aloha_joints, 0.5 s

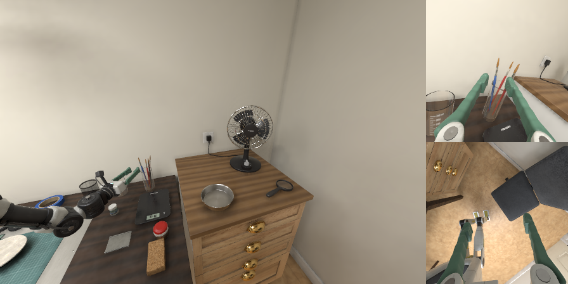R joints 25 137 34 126 -71 48 153, 405 -373 1173, 0 0 -100, 0 -100 0, 124. L joints 96 81 -120 85 56 -22 98, 637 749 948, 96 28 2, 28 -95 14, 42. Torso joints 380. Camera 222 41 1407, 83 41 -38, 44 -90 0
[1.677, 1.419, -2.087, 1.488, 0.984, -0.376, 1.706, 0.34, 0.429, 2.398, 0.597, 2.202, -1.243, 0.845, 2.669, 1.00, 0.380]

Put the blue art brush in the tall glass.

[1.671, 1.573, -2.063, 1.704, 1.005, -0.348, 1.590, 0.48, 0.428, 2.399, 0.597, 2.202, -1.242, 0.844, 2.670, 1.00, 0.380]
